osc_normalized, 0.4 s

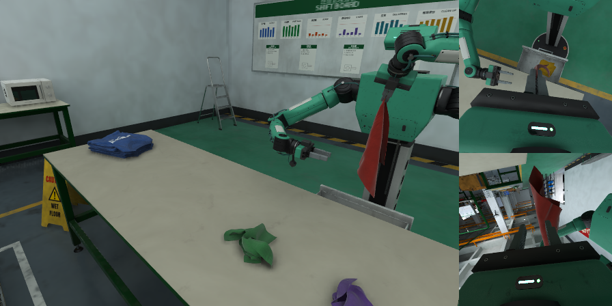R 528 -117 1031, -16 98 -7, -99 -16 1, 41. L 473 44 1292, -51 -27 -82, -18 96 -20, 2. Base. Camera 1563 296 1459, -67 -64 -37, -69 72 0

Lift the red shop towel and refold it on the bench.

[0.002, 0.036, 0.020, 0.001, 0.005, -0.015, 0.26, 0.002, 0.009, 0.001, 0.054, 0.227, 0.359, 0.93, 0.000, 0.000, 0.000]
